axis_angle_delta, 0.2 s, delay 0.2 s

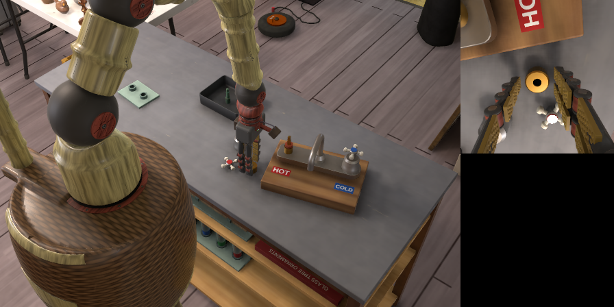R 503 -75 35, 0 0 -100, -100 -4 0, 50. Base. Camera -399 -636 1178, 57 40 -72, 54 -84 -4

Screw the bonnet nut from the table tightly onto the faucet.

position: 0.0 0.0 -1.0; rotation: -0.56 -0.46 0.69 0.7; gripper: 2.6
base: 0.0 0.0 0.0
